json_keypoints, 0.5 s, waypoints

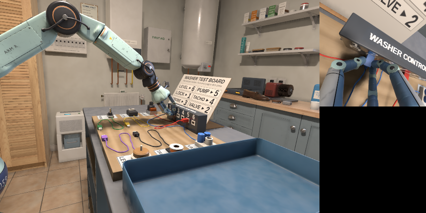R 708 55 903, 59 -5 -81, -2 -100 5, 9, tips 0 -27 145, 4 2 145, -5 3 147. Base. Camera 278 -703 1116, 42 88 -21, 90 -42 5
{"arm": {"points": [636.8, 61.0, 999.3, 708.0, 69.1, 902.0, 707.4, 40.4, 903.4], "thumb": [0.0, -26.5, 145.2], "index": [4.1, 2.5, 145.4], "middle": [-5.2, 2.6, 147.0]}, "base": [0.0, 0.0, 0.000]}

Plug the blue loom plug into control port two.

{"arm": {"points": [636.6, 61.2, 997.2, 708.2, 74.5, 899.7, 707.2, 35.0, 901.7], "thumb": [0.0, -40.6, 144.2], "index": [10.3, 5.4, 146.5], "middle": [-10.0, 5.6, 145.9]}, "base": [0.2, -0.1, 0.000]}
